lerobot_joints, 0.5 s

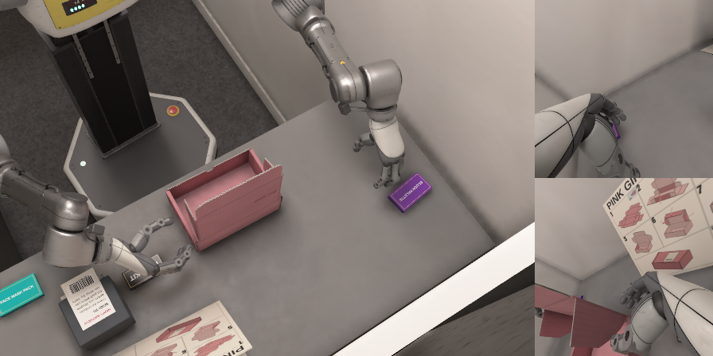R joints 9 24 -10 112 64 -63 61, 583 -131 985, -11 95 -30, 92 -2 -38, 54, tips 13 16 134, 25 85 135, 7 86 135, -11 86 131. L joints 28 33 -12 95 36 -80 23, 692 328 972, -9 -15 -98, -100 5 9, 83, tips 11 -2 134, 25 -100 135, 7 -101 135, -12 -101 131. Torso joints 854. Base. Camera 958 -236 2170, -29 27 -92, 59 80 5
{"right_j1.pos": 9.2, "right_j2.pos": 23.8, "right_j3.pos": -9.5, "right_j4.pos": 111.8, "right_j5.pos": 63.7, "right_j6.pos": -62.9, "right_j7.pos": 60.8, "right_grip.pos": 52, "right_thumb_x.pos": 12.9, "right_thumb_y.pos": 15.8, "right_thumb_z.pos": 133.7, "right_index_x.pos": 24.7, "right_index_y.pos": 85.4, "right_index_z.pos": 135.0, "right_middle_x.pos": 6.9, "right_middle_y.pos": 85.8, "right_middle_z.pos": 135.4, "right_ring_x.pos": -11.3, "right_ring_y.pos": 86.4, "right_ring_z.pos": 131.5, "left_j1.pos": 27.5, "left_j2.pos": 32.7, "left_j3.pos": -12.3, "left_j4.pos": 95.2, "left_j5.pos": 36.0, "left_j6.pos": -79.7, "left_j7.pos": 23.1, "left_grip.pos": 80, "left_thumb_x.pos": 10.6, "left_thumb_y.pos": -1.8, "left_thumb_z.pos": 134.3, "left_index_x.pos": 25.0, "left_index_y.pos": -100.3, "left_index_z.pos": 135.4, "left_middle_x.pos": 6.5, "left_middle_y.pos": -100.8, "left_middle_z.pos": 135.4, "left_ring_x.pos": -11.7, "left_ring_y.pos": -101.0, "left_ring_z.pos": 131.4, "t1.pos": 853.6, "forward.pos": 0.0, "left.pos": 0.0, "turn_left.pos": 0.0}

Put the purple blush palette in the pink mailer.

{"right_j1.pos": 9.2, "right_j2.pos": 23.8, "right_j3.pos": -9.5, "right_j4.pos": 112.0, "right_j5.pos": 63.7, "right_j6.pos": -62.9, "right_j7.pos": 60.9, "right_grip.pos": 51, "right_thumb_x.pos": 13.1, "right_thumb_y.pos": 15.7, "right_thumb_z.pos": 133.7, "right_index_x.pos": 24.7, "right_index_y.pos": 86.1, "right_index_z.pos": 135.2, "right_middle_x.pos": 7.0, "right_middle_y.pos": 86.6, "right_middle_z.pos": 134.9, "right_ring_x.pos": -11.4, "right_ring_y.pos": 86.8, "right_ring_z.pos": 131.4, "left_j1.pos": 37.1, "left_j2.pos": 30.5, "left_j3.pos": -7.9, "left_j4.pos": 71.6, "left_j5.pos": 31.7, "left_j6.pos": -68.6, "left_j7.pos": 12.7, "left_grip.pos": 80, "left_thumb_x.pos": 10.5, "left_thumb_y.pos": -2.6, "left_thumb_z.pos": 134.3, "left_index_x.pos": 24.9, "left_index_y.pos": -100.4, "left_index_z.pos": 135.4, "left_middle_x.pos": 6.5, "left_middle_y.pos": -100.9, "left_middle_z.pos": 135.4, "left_ring_x.pos": -11.6, "left_ring_y.pos": -101.1, "left_ring_z.pos": 131.4, "t1.pos": 852.7, "forward.pos": 0.0, "left.pos": 0.0, "turn_left.pos": 0.0}
